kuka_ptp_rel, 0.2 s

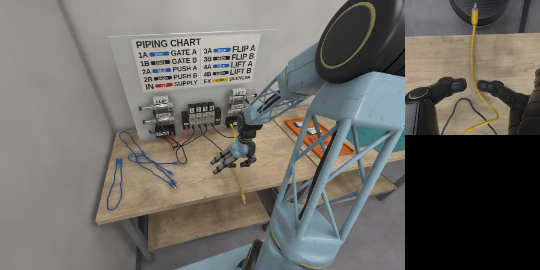R joints 48 18 32 129 -12 37 -89, 513 -147 72, 0 4 -100, 14 99 4, 18, tips 0 -23 157, 30 123 159, 0 18 158, -30 122 159. Torso joints 468. Base. Head -16 40. Camera 22 180 749, 74 -21 -64, -28 -96 0

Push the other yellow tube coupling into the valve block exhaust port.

PTP_REL {A1 -0.62, A2 1.00, A3 -0.96, A4 2.74, A5 -2.49, A6 -3.55, A7 -0.21}
GRIP(13.3)
SET_index({index_x 0.0, index_y 1.6, index_z -0.6})
SET_ring({ring_x 0.0, ring_y 1.1, ring_z -0.5})
